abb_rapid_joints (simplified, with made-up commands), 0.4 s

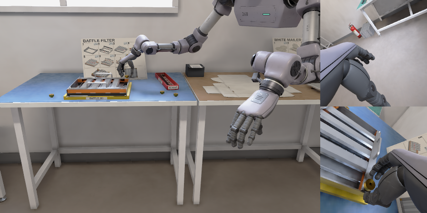R joints 6 37 85 14 -63 42, 497 -579 853, 0 0 -100, 77 -64 0, 40, tips 15 19 124, 23 74 126, 5 74 125, -13 74 121, -34 75 109. L joints 22 22 84 23 -70 -2, 596 425 886, 0 0 -100, -100 0 0, 96, tips 15 12 123, 26 -105 124, 5 -106 125, -16 -106 122, -40 -102 103. Torso joints 480. Base. Camera 1176 867 1225, -51 -79 -34, -84 54 1
T_ROB_R: MoveAbsJ [6.4,37.4,84.8,13.7,-63.0,41.7], v10, fine, tool0;
T_ROB_R: g_MoveTo 40.2;
T_ROB_R: Set_thumb [15.1,18.7,124.3];
T_ROB_R: Set_index [22.9,74.0,125.5];
T_ROB_R: Set_middle [5.0,73.8,125.3];
T_ROB_R: Set_ring [-13.2,74.2,121.2];
T_ROB_R: Set_little [-33.9,74.8,109.0];
T_ROB_L: MoveAbsJ [22.2,22.3,84.3,23.0,-69.9,-2.3], v10, fine, tool0;
T_ROB_L: g_MoveTo 96.0;
T_ROB_L: Set_thumb [15.0,12.0,123.1];
T_ROB_L: Set_index [25.9,-105.4,124.4];
T_ROB_L: Set_middle [5.0,-106.2,125.3];
T_ROB_L: Set_ring [-16.1,-106.3,121.7];
T_ROB_L: Set_little [-39.7,-102.0,103.2];
Set_torso [479.6];
Set_base [0.0,0.0,0.0];

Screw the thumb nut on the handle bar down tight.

T_ROB_R: MoveAbsJ [6.7,36.7,85.2,12.8,-63.6,41.8], v20, fine, tool0;
T_ROB_R: g_MoveTo 40.3;
T_ROB_R: Set_thumb [15.2,18.8,124.3];
T_ROB_R: Set_index [22.5,73.6,125.0];
T_ROB_R: Set_middle [5.0,74.1,125.1];
T_ROB_R: Set_ring [-13.2,74.3,120.8];
T_ROB_R: Set_little [-34.2,74.9,109.0];
T_ROB_L: MoveAbsJ [22.1,22.4,84.3,23.1,-69.9,-2.3], v10, fine, tool0;
Set_base [0.1,-0.1,0.0];
